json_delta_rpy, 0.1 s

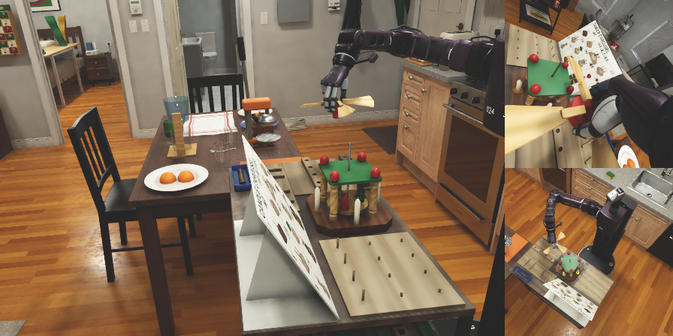R 462 -243 287, 0 -1 -100, 71 71 -1, 51, tips 13 7 105, 20 72 105, 5 71 105, -9 35 47, -18 35 43. Base. Camera 792 913 617, -5 -91 -40, -100 8 -5

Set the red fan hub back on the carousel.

{"arm": {"position": {"x": 1.0, "y": 24.3, "z": 0.9}, "grip": 0.45}}
